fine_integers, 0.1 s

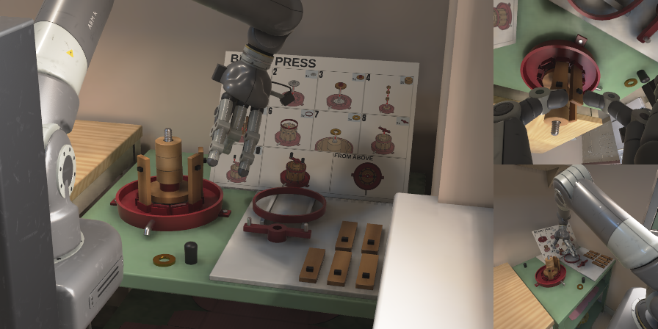R 631 -101 141, -18 36 -92, -91 -41 2, 19, tips 0 -22 158, 30 115 165, 0 20 160, -30 113 166. Base. Camera -818 -510 683, 91 22 -36, 24 -97 1
63122,-10119,14123,-24240,15700,5168,1878,0,-2206,15779,3034,11507,16463,0,2002,16046,-3034,11302,16593,0,0,0

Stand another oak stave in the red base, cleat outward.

59685,-13585,13940,-26081,13839,4793,1958,0,-2241,15794,3034,12400,15762,0,2043,16042,-3034,12377,15776,9,2,3
